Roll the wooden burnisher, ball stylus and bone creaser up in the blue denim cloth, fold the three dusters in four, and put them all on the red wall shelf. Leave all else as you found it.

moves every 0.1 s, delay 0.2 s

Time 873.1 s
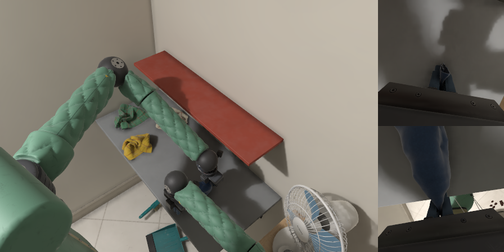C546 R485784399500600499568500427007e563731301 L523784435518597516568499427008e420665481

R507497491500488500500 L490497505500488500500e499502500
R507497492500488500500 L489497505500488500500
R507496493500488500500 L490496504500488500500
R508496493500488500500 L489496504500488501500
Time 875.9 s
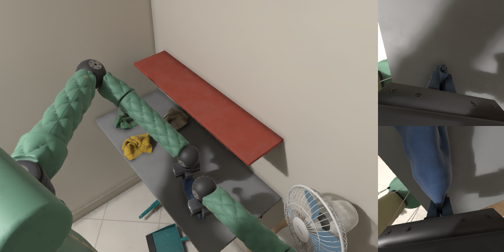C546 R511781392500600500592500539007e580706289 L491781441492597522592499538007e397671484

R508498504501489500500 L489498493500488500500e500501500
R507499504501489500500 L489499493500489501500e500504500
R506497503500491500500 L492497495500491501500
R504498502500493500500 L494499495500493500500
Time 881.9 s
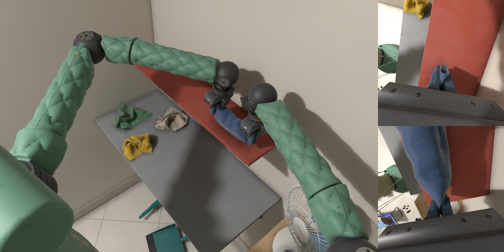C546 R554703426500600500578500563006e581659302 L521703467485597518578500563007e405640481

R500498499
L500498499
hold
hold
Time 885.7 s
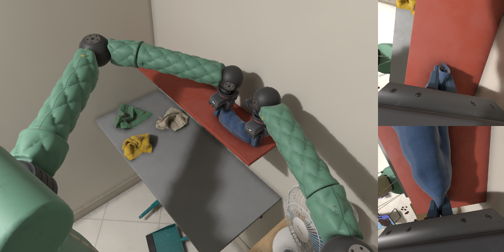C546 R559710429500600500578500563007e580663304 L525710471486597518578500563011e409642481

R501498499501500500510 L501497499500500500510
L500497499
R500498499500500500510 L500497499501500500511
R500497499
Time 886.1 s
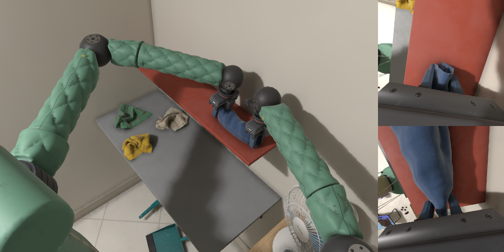C546 R559710430500600500578500563030e580663304 L526710471486597518578500563030e409642481

R500497499500500500510 L501498499500500500510
R501498499 L500498500
R501498499500500500511 L500498499500500500510
L500497499
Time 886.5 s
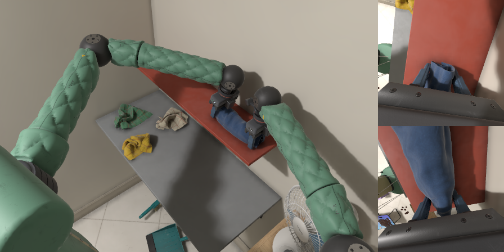C546 R559710430500600500578500563050e580663305 L526710472486597518578500563051e409642481

R500497498500500500509 L500497498500500500510
R500496498 L499496499
R500495498501500500504 L499495499500500500503
R500493497 L499492500
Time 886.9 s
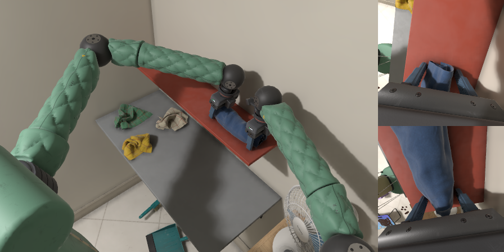C546 R560709430500600500578500563070e580663305 L526709472486597518578500563071e409642481

R501490496500500499503 L498490500500500500504
R501488495 L497487500
R500487495500500500503 L497486500
R500486495 L497485500
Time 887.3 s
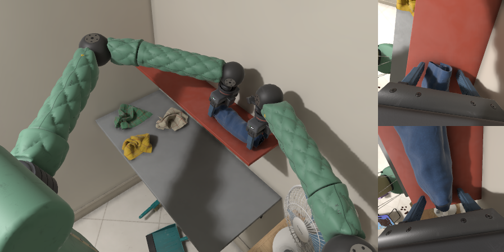C546 R560707429500600500578499563077e580661304 L525706473486597518578500563078e408642481

R500485495 L497485499
R500483494 L496483499
R500480493 L495481499501500500503e503493498
R499478493 L494479499
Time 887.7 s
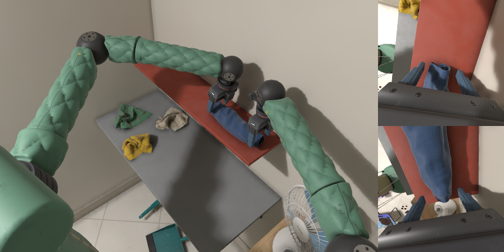C546 R560701428500600500578500563080e581659303 L524701473486597518578500563078e407640481

R499478493 L494478499
R499481493 L494480500
R499483494 L495482500
R500487495 L497487500
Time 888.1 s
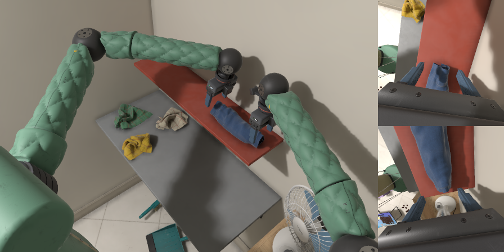C546 R560693426500600500578500563080e581655301 L522693473486597519578499563081e404636481

R500492496 L498492499
R500496497
L499497498
hold
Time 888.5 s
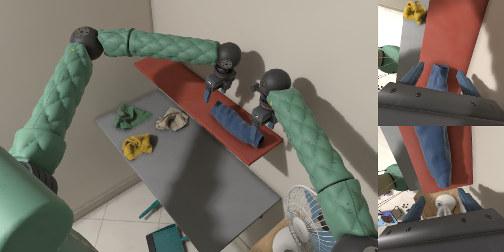C546 R560689424500600500578500563080e581652300 L521689474486597519578499563081e403635480

hold
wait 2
R496499496 L496498497499500500500
R491498492501500501493 L489498494499500499491
R482497486502500501500 L477497490498500498500
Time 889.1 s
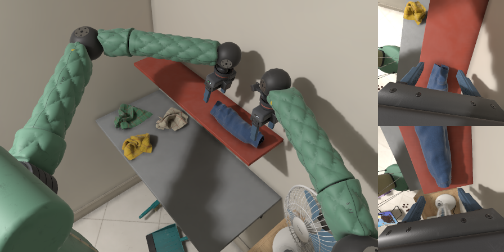C546 R560689424500600500578500563080e581652300 L521689474486597519578499563081e403635480

R473496479502500502493 L465496487497500498489e473506504
R466495474503500502492 L456496485496500497500e464508504
R463496472504500503493 L451497483495499497492e458509503
R463499473504500504495 L452501485495498496500
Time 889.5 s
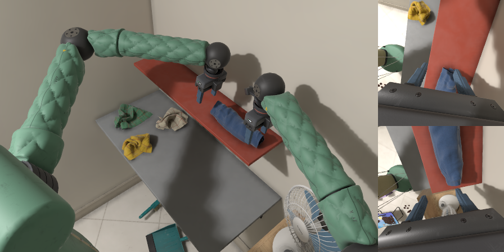C546 R552688418498600503578500563065e583653296 L510688470488598515578499563064e393636482

R465503474505500506500 L453506488496496495493
R466508476508500507500 L453512491497494494500
R468512477510500508500 L454515493497493493493
R469514478511500509500 L455518494497492493500
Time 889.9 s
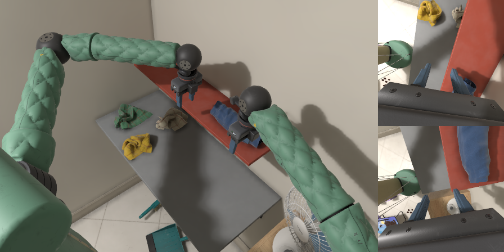C546 R537689407492599510578500563060e586657287 L490690465495599510575497566049e371642482

R469516478511500510500 L456520495497491493497
R471516480511499510500 L464524498498489494500
R474518483511499510500 L472529502498487496500e467515491
R480522490512500510500 L480533506498485498500
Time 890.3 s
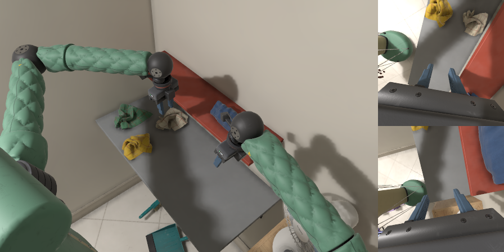C546 R524695399480595525578500562060e589668276 L471698463505600506566492575039e347652478

R486527495512500510500e498540477 L484537508499484499496
R491529499511500509500 L486538508499484499500
R492530500511500509500 L486538509499484499500
R492531500512500509500 L485538509499484499500
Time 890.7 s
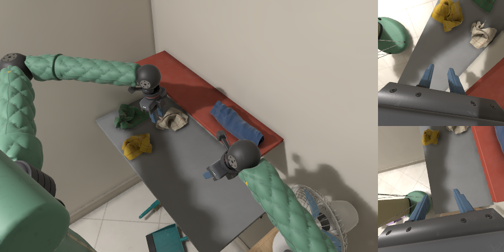C546 R516705395467586540578500563060e590684264 L463713466507600505548492587035e334658474

R492530500512500509500 L486537508499484499496
R493530501512500509500 L486537508499484500500
R494529501512500509500 L487536508499484500500
R494529501512500509500 L489535508499484500500
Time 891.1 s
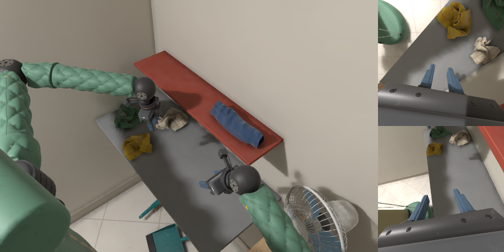C546 R513719396457573553578500563060e587701254 L457730470507600505526493596031e328663472

R494529501512500509500 L491535507499484500500
R495526502512500509500e484536484 L493533506498484501500
R495525503512500510500e483535486 L495533506498484501500
R496523503512500509500 L496531506498485501500
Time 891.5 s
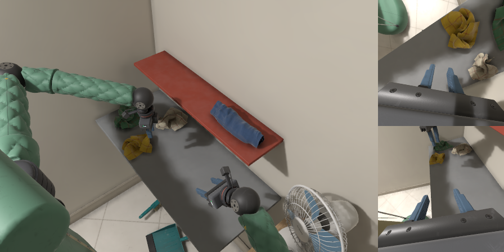C546 R511731397448557564578500563060e581718245 L453746473506600505503495600031e326666470

R496523503511500509500 L496532506498485502500e514501508
R496521503511500509500 L496531505498485502500e516501507
R496521503512500509500 L496530506499485502497e516502507
R496521503511501509500 L495529505499486501500e515503506
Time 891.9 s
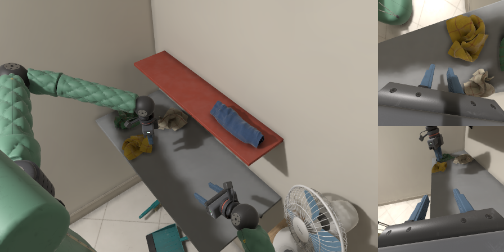C546 R509741399442538572577500563060e574732238 L451760476502600502481499598031e328667472

R497517502510501508500 L496524504499488501500
R497511501507500505500 L497516502499491501500
R499506500504500502500 L499508501499495500500
R499501500502500501500 L500503500500498500500
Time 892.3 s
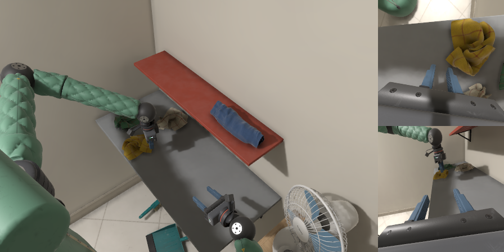C546 R508750400438520576578500563060e563748234 L449772479500600500463500593028e332668473

hold
hold
hold
L498497499499499500500
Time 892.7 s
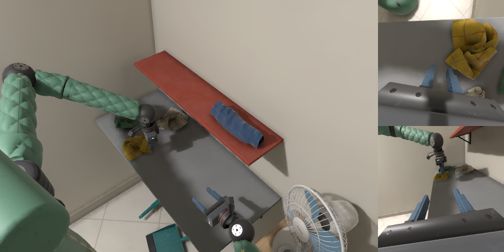C546 R508751401438517577578500563060e559752234 L449774479500600500460500592028e333669474

L497495500499497499503
L493492503498493498500
L490489504496490497504
L488487505494487496500
L488486506494486496500
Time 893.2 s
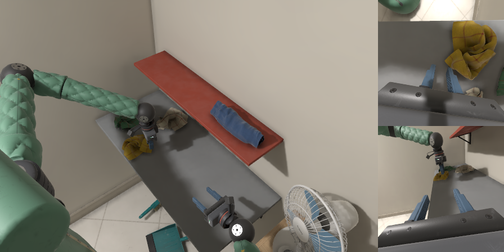C546 R508751401438517577578500563060e559752234 L448772480501600498456502590031e331669473

R500499498 L487486507494486496500
L487487508494486496503
L485489508494486495500
L484492508494486494500
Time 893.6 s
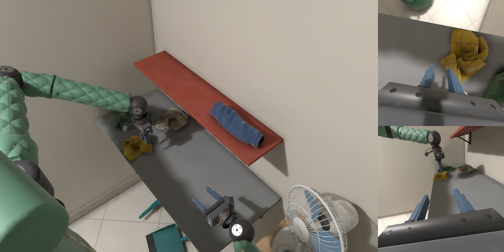C546 R507751401438517577578500563060e559752234 L443767483508599491440512579032e321669468

L483494508494487492500
L483496508495487492500
L482497509495487492500
L482497509494487491500
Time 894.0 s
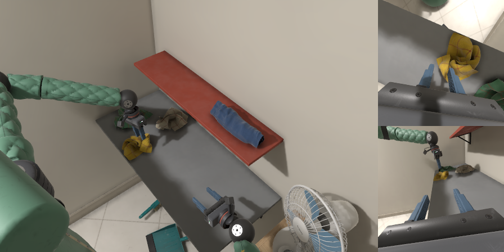C546 R508751401438517577578500563060e559752234 L436764487519597484427525564035e311669462

L482497509494488491500
L482497509494488491500e481506484
L483498510495488492500
L484500510495488492500
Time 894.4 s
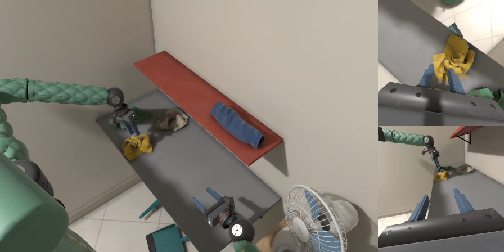C546 R508751401438517577578500563060e559752234 L429764491534592482421539547035e301669454

L485504510496489493500
L487507510497490493500
L489509509498492494500
L491509508499493496500
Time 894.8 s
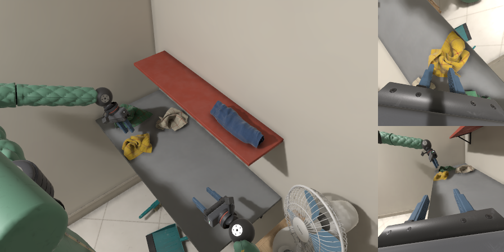C546 R508751401438517577578500563060e559752234 L422765495548586482419551530035e293671447

L494506505500495497500
L496503502
L498500500500499499500
hold
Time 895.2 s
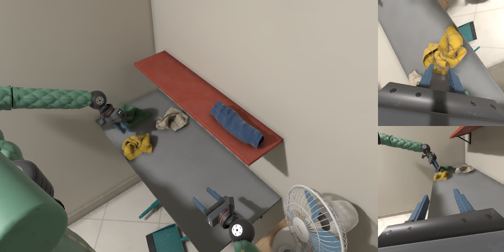C546 R508751401438517577578500563060e559752234 L418769499555582486420557521035e290672445

L500498499
hold
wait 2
L500498498501501500500
L500498497503503501500
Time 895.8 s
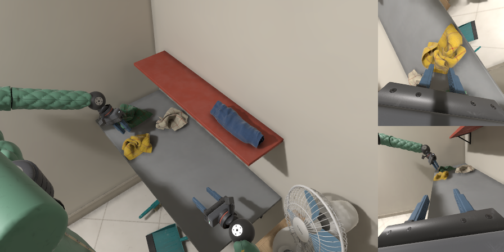C546 R508751401438517577578500563060e559752234 L418769499556582486421558520035e290672445

L501497496506507501500
L501497495509510501500
L501497493511513502500
L502497492512514502500
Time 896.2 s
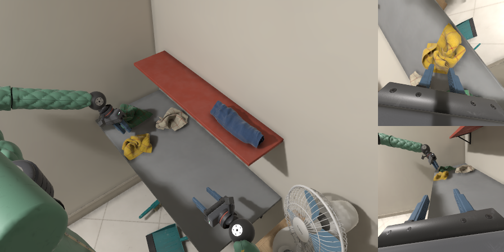C546 R508751401438517577578500563060e559752234 L418769499554583487422555529035e290672445

L502496493513515502500
L502496493513515502500e503501503
L502496493513515502500e502503502
L502497493513515502500e503501503
